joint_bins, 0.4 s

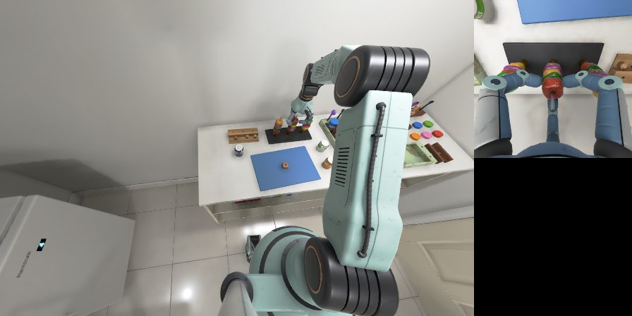R joints 8 47 76 1 52 -76, 600 -79 117, 0 0 -100, 37 93 0, 35, tips 0 -27 133, 22 12 133, -22 12 133. Torso joints 317. Base. Camera 35 211 731, 49 0 -87, 1 -100 0

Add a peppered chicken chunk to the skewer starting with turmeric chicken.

128 128 128 128 128 128 81 128 127 128 129 129 128 127 129 128 128 128 128 128
